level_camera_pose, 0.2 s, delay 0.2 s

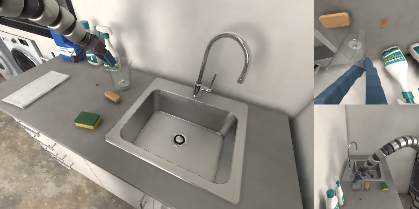R -233 417 727, 37 82 43, -82 7 56, 3. Camera 720, 1 70 71, 100 -2 0
R442604432537582543418507556003

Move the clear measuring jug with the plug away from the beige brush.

R453604444537582544417507556000
